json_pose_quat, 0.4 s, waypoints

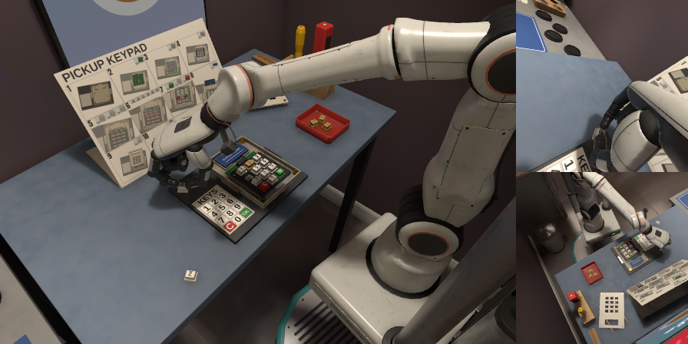R 478 335 923, -1 6 -100, 65 76 4, 3, tips 25 49 155, 25 83 157, 9 64 89, -14 61 80, -31 59 73. Base. Camera -52 531 1542, 54 -43 -73, -61 -79 1
{"arm": {"position": [0.478, 0.335, 0.923], "rotation": [0.015, -0.344, -0.938, -0.028], "gripper": 0.003, "thumb": [0.025, 0.049, 0.155], "index": [0.025, 0.083, 0.157], "middle": [0.009, 0.064, 0.089], "ring": [-0.014, 0.061, 0.080], "little": [-0.031, 0.059, 0.073]}, "base": [0.000, 0.000, 0.000]}

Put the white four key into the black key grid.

{"arm": {"position": [0.458, 0.257, 0.932], "rotation": [0.068, -0.114, -0.991, 0.010], "gripper": 0.000, "thumb": [0.026, 0.057, 0.151], "index": [0.027, 0.076, 0.154], "ring": [-0.014, 0.061, 0.079]}}
